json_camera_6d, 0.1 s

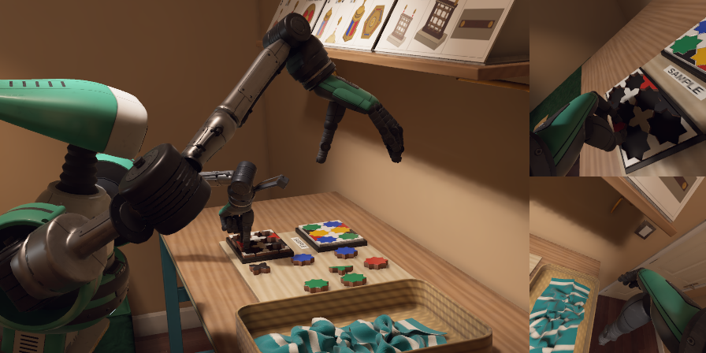R 150 -35 1209, 6 97 23, 100 -4 -8, 96, tips 15 -12 123, 21 106 124, 4 106 125, -13 107 122, -28 104 102. L -52 170 1909, 6 97 22, 28 20 -94, 5, tips 15 -31 124, 16 -58 125, 7 -45 63, -10 -42 56, -22 -42 51. Base. Camera 636, -6 -97 -23
{"right": {"position": [0.150, -0.035, 1.209], "rotation": [0.070, -0.230, 0.971, 0.996, -0.043, -0.082], "gripper": 0.096, "thumb": [0.015, -0.012, 0.123], "index": [0.021, 0.106, 0.124], "middle": [0.004, 0.106, 0.125], "ring": [-0.013, 0.107, 0.122], "little": [-0.028, 0.104, 0.102]}, "left": {"position": [-0.052, 0.170, 1.909], "rotation": [0.957, -0.121, 0.264, 0.284, 0.198, -0.938], "gripper": 0.005, "thumb": [0.015, -0.031, 0.124], "index": [0.016, -0.058, 0.125], "middle": [0.007, -0.045, 0.063], "ring": [-0.010, -0.042, 0.056], "little": [-0.022, -0.042, 0.051]}, "base": [0.000, 0.000, 0.000]}

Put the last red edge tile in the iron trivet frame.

{"right": {"position": [0.151, -0.035, 1.209], "rotation": [0.070, -0.230, 0.971, 0.996, -0.043, -0.082], "gripper": 0.096, "thumb": [0.015, -0.012, 0.123], "index": [0.021, 0.106, 0.124], "middle": [0.004, 0.106, 0.125], "ring": [-0.013, 0.107, 0.122], "little": [-0.028, 0.104, 0.102]}, "left": {"position": [-0.052, 0.175, 1.911], "rotation": [0.957, -0.121, 0.264, 0.284, 0.198, -0.938], "gripper": 0.000, "thumb": [0.017, -0.042, 0.121], "index": [0.017, -0.047, 0.122], "middle": [0.007, -0.045, 0.063], "ring": [-0.011, -0.042, 0.056], "little": [-0.022, -0.042, 0.051]}, "base": [0.000, 0.000, 0.000]}
